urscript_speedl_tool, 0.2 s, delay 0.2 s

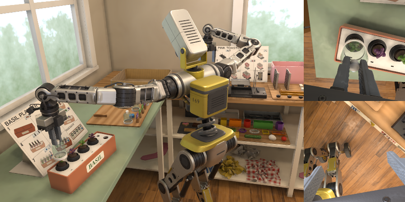R 336 466 1723, 0 100 0, 81 0 58, 110. L -415 548 940, 0 100 0, 42 0 91, 16. Base. Camera 1583, -2 39 92, 100 6 0

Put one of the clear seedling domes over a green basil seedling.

speedl(in_tool([0.000, 0.000, 0.000, 0.00, 0.00, 0.00]), a=5) # right
rq_move(0) # right
speedl(in_tool([0.001, 0.001, 0.073, 0.00, -0.01, 0.00]), a=5) # left
rq_move(218) # left
set_base([0.000, 0.000, 0.00])
